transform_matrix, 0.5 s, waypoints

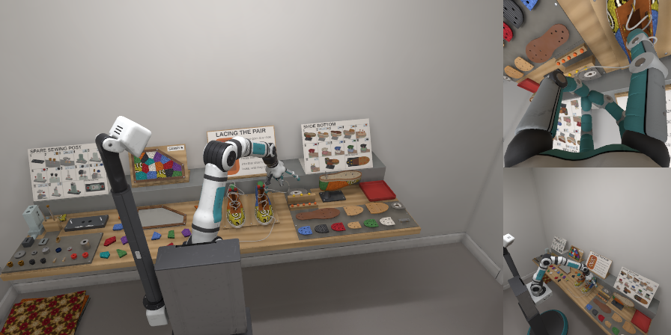R 566 -378 231, 26 -31 -91, 96 10 24, 2, tips 0 -9 133, 89 -29 145, 6 7 132, -6 7 133, -89 -29 145. Base. Camera -838 -131 1203, 85 -6 -53, -10 -99 -5
matrix: -0.017 0.964 0.264 0.566 0.947 0.100 -0.307 -0.378 -0.322 0.245 -0.914 0.231; gripper: 0.002; thumb: 0.000 -0.009 0.133; index: 0.089 -0.029 0.145; middle: 0.006 0.007 0.132; ring: -0.006 0.007 0.133; little: -0.089 -0.029 0.145
base: 0.000 0.000 0.000

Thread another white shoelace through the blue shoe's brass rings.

matrix: -0.793 0.592 0.143 0.521 0.533 0.788 -0.308 -0.376 -0.295 -0.169 -0.940 0.141; gripper: 0.000; thumb: 0.000 -0.004 0.130; middle: 0.002 0.003 0.129; ring: -0.002 0.003 0.129
